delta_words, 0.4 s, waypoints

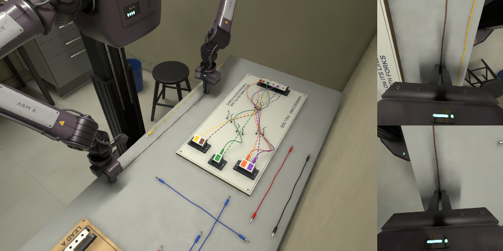R -279 760 450, 0 100 0, 80 0 -60, 7. L 78 760 925, 0 100 0, -80 0 60, 6. Base. Camera 772, -1 74 68, 100 1 0

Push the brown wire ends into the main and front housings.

R right 2 up 10 away 1 close 7 L left 1 up 12 near 2 tipaway 0 close 6 B500500500
